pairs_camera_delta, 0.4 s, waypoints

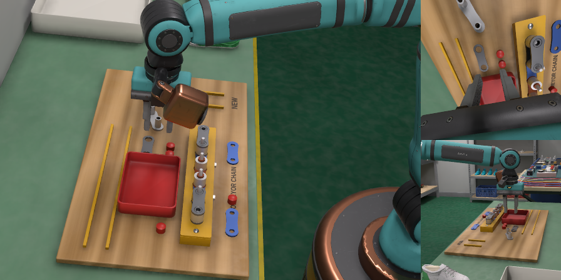R -104 -31 1408, -10 77 63, 99 10 4, 34. Camera 972, 10 -77 -63

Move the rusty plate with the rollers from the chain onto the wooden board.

position x=+67 y=+31 z=-53 rotation rx=+0.0 ry=+0.1 rz=-0.1
